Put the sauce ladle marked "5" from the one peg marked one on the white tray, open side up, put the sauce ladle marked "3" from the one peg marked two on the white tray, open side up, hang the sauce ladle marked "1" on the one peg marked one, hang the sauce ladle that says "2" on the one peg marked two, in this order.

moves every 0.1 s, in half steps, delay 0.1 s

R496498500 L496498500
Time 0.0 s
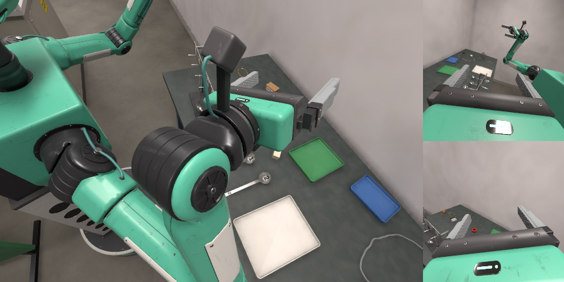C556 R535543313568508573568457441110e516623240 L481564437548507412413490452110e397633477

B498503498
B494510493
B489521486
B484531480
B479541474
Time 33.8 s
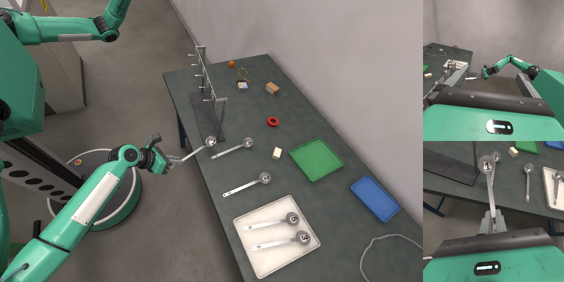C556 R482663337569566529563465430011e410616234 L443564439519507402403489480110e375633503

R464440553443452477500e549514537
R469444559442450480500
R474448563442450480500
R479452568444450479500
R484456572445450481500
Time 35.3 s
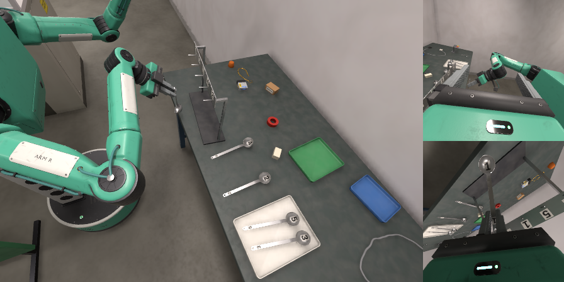C556 R475632397568570520499473596011e454609293 L443564440519507402403489480110e375633503

R514482561464464489500
R528490544477476492500
R545500530488488495500
R553506520496494498500
R547508514
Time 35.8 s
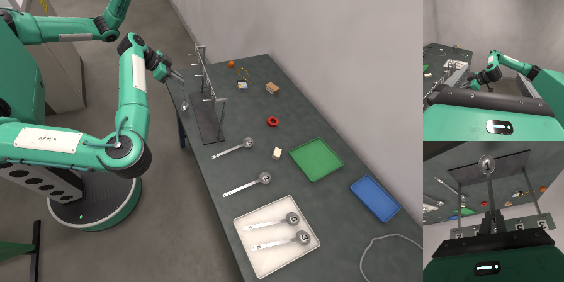C556 R483630410569570519474499597011e457600307 L443564440519507402403489480110e375633503

R537506509500500500500
R520502502
hold
hold
hold
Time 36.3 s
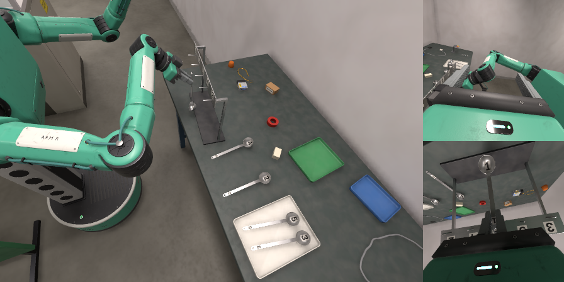C556 R490631412569570519473499596011e458601309 L443564440519507402403489480110e375633503

hold
hold
hold
R498498497
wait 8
R500500500
R503504501
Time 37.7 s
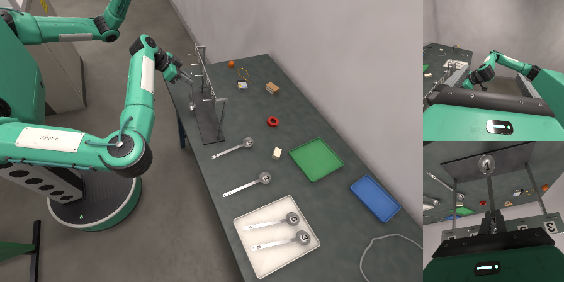C556 R490631412569570519474499596011e457601308 L443564440519507402403489480110e375633503

R503508501
R503508501
R504506500
R505504501
R507502500
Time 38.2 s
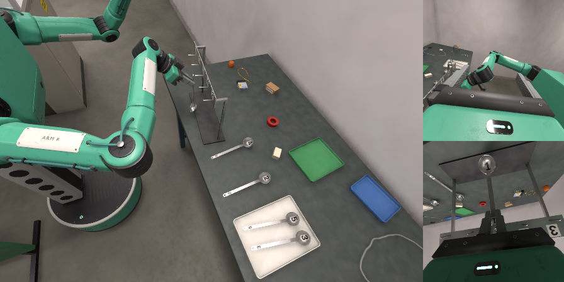C556 R491634412569570519474499596011e458602309 L443564440519507402403489480110e375633503

R508500502
R510498501
R508498502
R508498502
R508500502
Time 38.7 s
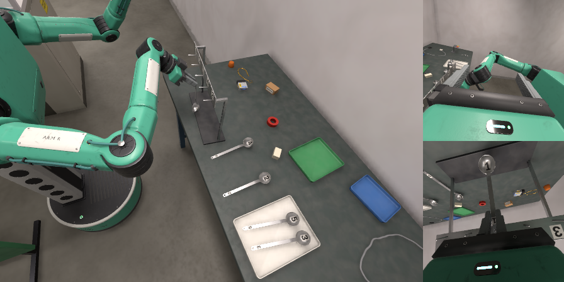C556 R494634413569570519474499596011e458603309 L443564440519507402403489480110e375633503

R508500502
R508500502
R508498502
R510498501
R507498500
